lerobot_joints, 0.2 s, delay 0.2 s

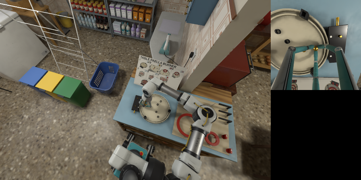R joints 97 10 -98 89 -88 83 -168, 464 115 850, -1 -1 -100, 39 92 -1, 15, tips 0 -14 200, 12 7 200, -13 7 199. Torso joints 291. Base. Camera 109 27 1798, 42 23 -88, 47 -88 0
{"j1.pos": 96.6, "j2.pos": 9.5, "j3.pos": -97.8, "j4.pos": 88.7, "j5.pos": -87.6, "j6.pos": 83.3, "j7.pos": -168.1, "grip.pos": 9, "thumb_x.pos": 0.0, "thumb_y.pos": -13.9, "thumb_z.pos": 200.0, "index_x.pos": 12.1, "index_y.pos": 7.1, "index_z.pos": 199.9, "middle_x.pos": -12.6, "middle_y.pos": 7.1, "middle_z.pos": 199.4, "t1.pos": 291.2, "forward.pos": 0.0, "left.pos": 0.0, "turn_left.pos": 0.0}

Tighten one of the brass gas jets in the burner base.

{"j1.pos": 96.7, "j2.pos": 9.4, "j3.pos": -98.0, "j4.pos": 88.5, "j5.pos": -87.5, "j6.pos": 83.2, "j7.pos": -146.2, "grip.pos": 0, "thumb_x.pos": 0.0, "thumb_y.pos": -6.7, "thumb_z.pos": 196.8, "index_x.pos": 3.5, "index_y.pos": 1.9, "index_z.pos": 195.8, "middle_x.pos": -4.2, "middle_y.pos": 3.1, "middle_z.pos": 196.3, "t1.pos": 291.2, "forward.pos": -0.1, "left.pos": 0.0, "turn_left.pos": 0.0}
